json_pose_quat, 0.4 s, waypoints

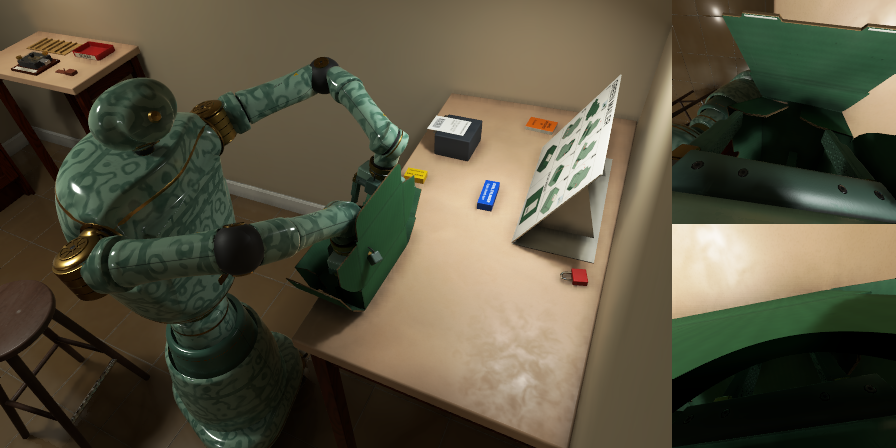R 476 66 15, 1 0 -100, -15 -99 0, 65. L 487 239 92, -21 -11 -97, 94 -30 -17, 110. Base. Camera 810 -661 983, -31 65 -69, 94 33 -12
{"right": {"position": [0.476, 0.066, 0.015], "rotation": [0.000, -0.997, 0.077, -0.004], "gripper": 0.065}, "left": {"position": [0.487, 0.239, 0.092], "rotation": [0.019, -0.799, -0.590, 0.116], "gripper": 0.110}, "base": [0.000, 0.000, 0.000]}

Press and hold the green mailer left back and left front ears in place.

{"right": {"position": [0.474, 0.065, 0.005], "rotation": [-0.003, -0.997, 0.072, -0.001]}, "left": {"position": [0.486, 0.237, 0.082], "rotation": [-0.023, -0.791, -0.606, 0.076], "gripper": 0.106}}
